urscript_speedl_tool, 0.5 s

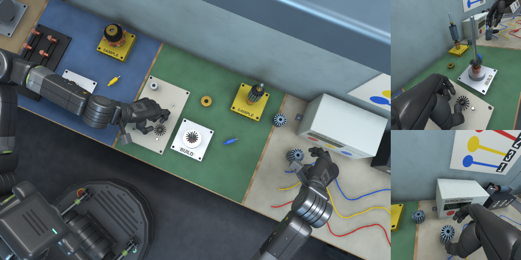R 321 928 61, -18 93 33, 87 -1 50, 54, tips 15 12 124, 24 81 126, 7 82 125, -10 40 66, -21 39 60. L -121 980 170, 20 94 -28, -82 0 -57, 13, tips 17 -27 107, 18 -66 107, 6 -43 74, -10 -40 66, -21 -39 60. Camera 1800, 0 99 16, 100 0 0

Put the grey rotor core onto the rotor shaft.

speedl(in_tool([-0.002, 0.002, 0.064, 0.02, 0.01, 0.01]), a=5) # right
rq_move(110) # right
set_thumb([0.000, 0.000, 0.000]) # right
set_index([0.000, 0.000, 0.000]) # right
set_middle([0.000, 0.000, 0.000]) # right
set_ring([0.000, 0.000, 0.000]) # right
set_little([0.000, 0.000, 0.000]) # right
speedl(in_tool([0.000, 0.000, 0.000, 0.00, 0.00, 0.00]), a=5) # left
rq_move(221) # left
set_thumb([0.000, 0.000, 0.000]) # left
set_index([0.000, 0.000, 0.000]) # left
set_middle([0.000, 0.000, 0.000]) # left
set_ring([0.000, 0.000, 0.000]) # left
set_little([0.000, 0.000, 0.000]) # left
